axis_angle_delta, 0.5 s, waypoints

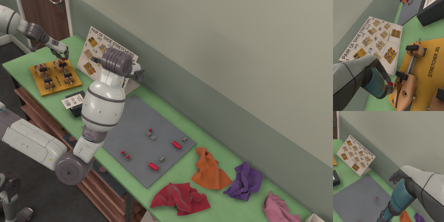R 465 -672 458, 0 0 -100, 100 0 0, 119, tips 21 -14 152, 30 130 154, 6 130 155. L 790 28 87, 32 12 -94, -46 89 -5, 1, tips 22 -43 153, 24 -73 155, 9 -56 78. Base. Camera -294 -1132 1303, 64 22 -74, 46 -88 13

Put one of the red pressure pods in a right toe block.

left position: 0.0 0.1 -1.2; rotation: -0.06 -1.00 0.00 0.9; gripper: 0.0; thumb: 0.1 -1.1 -0.3; index: 0.2 1.2 -0.4; middle: 0.0 0.0 0.0
base: 0.0 0.0 0.0
